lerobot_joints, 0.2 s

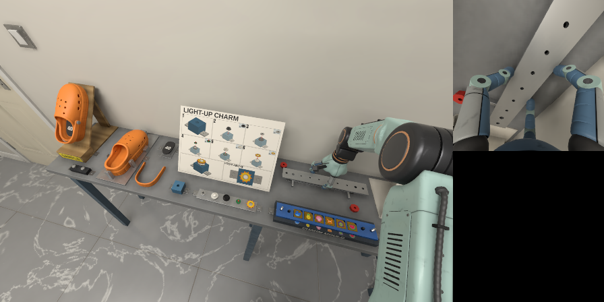R joints 6 51 76 2 45 -8, 588 -64 26, 1 1 -100, 100 1 1, 77, tips 0 -35 149, 43 30 146, -43 30 147. Torso joints 283. Base. Camera 47 230 730, 63 17 -76, 26 -97 0
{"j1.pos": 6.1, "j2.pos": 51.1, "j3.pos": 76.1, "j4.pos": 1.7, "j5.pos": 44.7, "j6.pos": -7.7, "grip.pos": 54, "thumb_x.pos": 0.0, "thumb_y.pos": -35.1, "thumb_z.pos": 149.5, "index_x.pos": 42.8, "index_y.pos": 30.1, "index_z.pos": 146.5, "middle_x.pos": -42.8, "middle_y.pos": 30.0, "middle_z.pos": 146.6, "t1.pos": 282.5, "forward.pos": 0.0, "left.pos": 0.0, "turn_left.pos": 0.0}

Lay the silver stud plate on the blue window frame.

{"j1.pos": 6.1, "j2.pos": 50.8, "j3.pos": 76.5, "j4.pos": 1.7, "j5.pos": 44.4, "j6.pos": -7.7, "grip.pos": 44, "thumb_x.pos": 0.0, "thumb_y.pos": -24.0, "thumb_z.pos": 147.4, "index_x.pos": 41.7, "index_y.pos": 22.5, "index_z.pos": 146.5, "middle_x.pos": -41.9, "middle_y.pos": 22.2, "middle_z.pos": 146.6, "t1.pos": 282.5, "forward.pos": 0.0, "left.pos": -0.2, "turn_left.pos": 0.0}
